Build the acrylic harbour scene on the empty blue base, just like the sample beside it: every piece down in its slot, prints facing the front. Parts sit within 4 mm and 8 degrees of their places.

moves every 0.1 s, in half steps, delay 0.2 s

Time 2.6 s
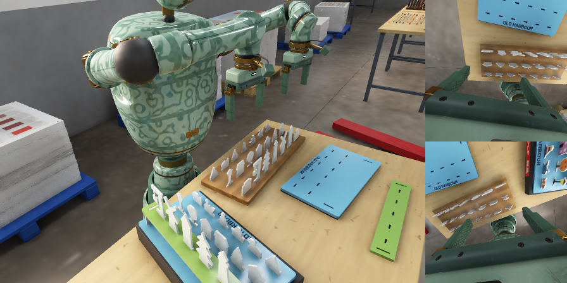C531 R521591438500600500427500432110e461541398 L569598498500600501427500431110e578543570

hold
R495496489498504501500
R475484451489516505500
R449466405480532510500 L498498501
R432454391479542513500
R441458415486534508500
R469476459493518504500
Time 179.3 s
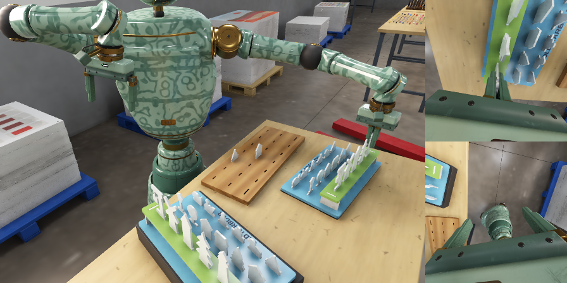C531 R428582437484599497404485525110e368531460 L626635458499600500428499569004e588575520

L500500500
hold
L500496500
L501482502
L499466502500500500515
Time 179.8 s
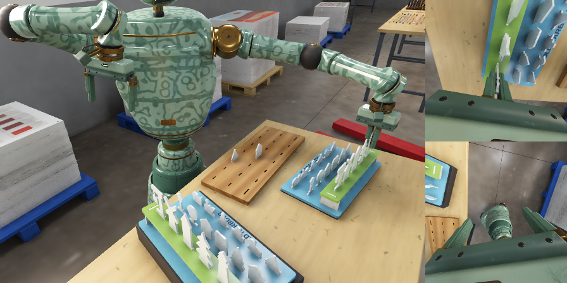C531 R428582437484599497404485525110e368531460 L626635458499600500428499570007e588575520

L498450501
L498434501
L499420502
L495412506500500500540
L482414518500500500540
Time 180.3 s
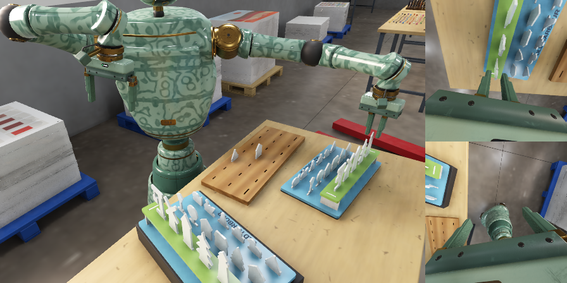C531 R428582437484599497404485525110e368531460 L626622458499600500428499570022e589572520

L470424532500500500540
L457450551500500500540
L445474560501500502519
L442492559
L452500550
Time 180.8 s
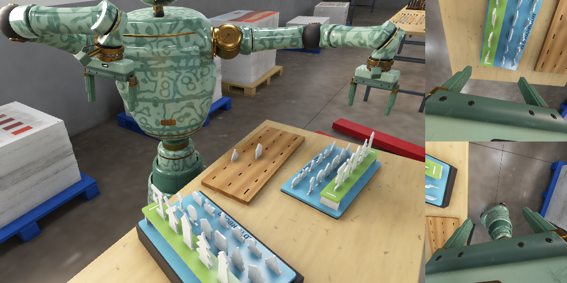C531 R428582437484599497404485525110e368531460 L619604466501600500428501570110e590559530

L467506535
L478508523
L489506512
hold
hold
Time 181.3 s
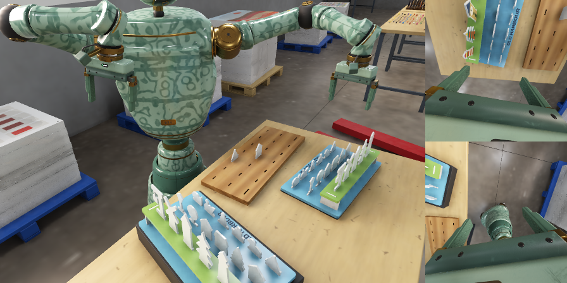C531 R428582437484599497404485525110e368531460 L609604476499600500428500570110e587544545

hold
hold
hold
hold
hold
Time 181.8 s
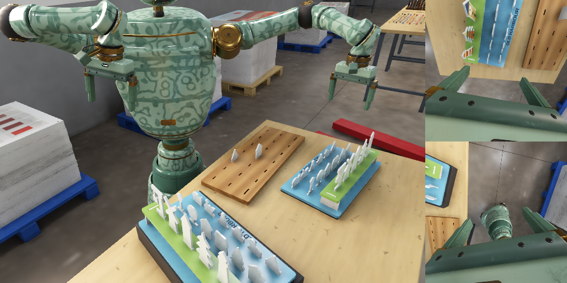C531 R428582437484599497404485525110e368531460 L609604476499600500428499570110e587543545

hold
hold
hold
hold
hold
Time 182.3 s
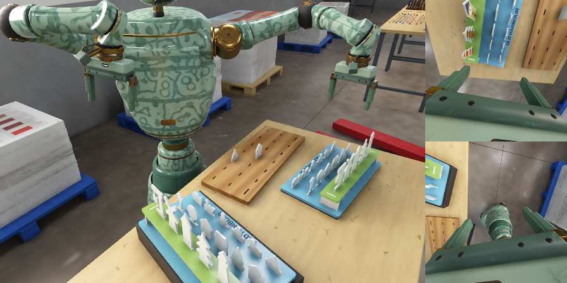C531 R428582437484599497404485525110e368531460 L609604476499600500428499570110e587543545

done
